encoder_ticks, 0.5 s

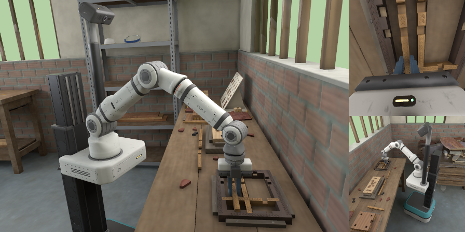R joints 4 49 76 0 54 -115, 710 -43 31, 0 0 -100, 93 37 0, 15. Torso joints 438. Base. Camera 934 -837 554, -48 83 -28, 87 48 -5
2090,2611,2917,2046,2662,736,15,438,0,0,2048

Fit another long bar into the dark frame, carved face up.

2090,2625,2925,2045,2638,737,0,438,0,0,2048
